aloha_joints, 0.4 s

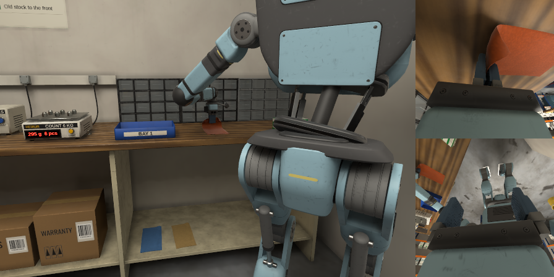R joints 132 1 -96 73 -49 97 -108, 502 97 1495, 0 0 -100, 0 -100 0, 94. L joints 3 54 5 79 56 -95 -57, 460 709 900, -7 -6 -100, -71 -70 9, 3. Torso joints 411. Camera -863 -145 1162, 81 54 -23, 56 -83 0
[0.049, 0.944, 0.080, 1.385, 0.980, -1.651, -0.992, 0.03, 2.296, 0.022, -1.683, 1.276, -0.851, 1.698, -1.883, 1.00, 0.411]

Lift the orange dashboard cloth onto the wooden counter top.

[0.148, 0.924, 0.011, 1.259, 0.973, -1.655, -1.057, 0.46, 2.296, 0.023, -1.682, 1.276, -0.850, 1.698, -1.882, 1.00, 0.411]
